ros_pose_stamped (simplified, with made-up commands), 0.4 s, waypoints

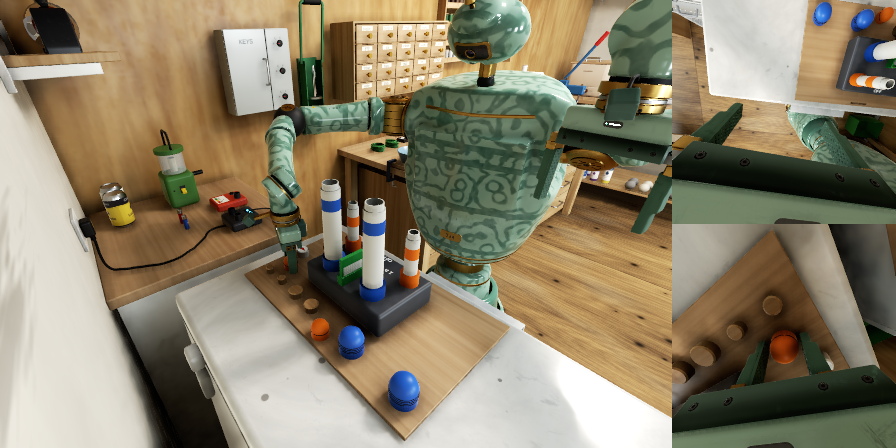R 518 -257 23, 0 0 -100, -50 -87 0, 44. L 423 278 311, 9 -3 -100, -27 -96 1, 110. Camera 940 298 516, -64 -59 -49, -67 74 -4
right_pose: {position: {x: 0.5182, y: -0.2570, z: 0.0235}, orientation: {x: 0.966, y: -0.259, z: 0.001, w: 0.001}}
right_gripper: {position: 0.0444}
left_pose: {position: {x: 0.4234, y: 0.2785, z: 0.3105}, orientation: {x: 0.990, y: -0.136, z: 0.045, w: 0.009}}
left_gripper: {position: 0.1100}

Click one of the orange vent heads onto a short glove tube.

right_pose: {position: {x: 0.5175, y: -0.2569, z: 0.0275}, orientation: {x: 0.966, y: -0.259, z: 0.001, w: 0.000}}
right_gripper: {position: 0.0000}
left_pose: {position: {x: 0.4232, y: 0.2784, z: 0.3106}, orientation: {x: 0.990, y: -0.135, z: 0.045, w: 0.009}}
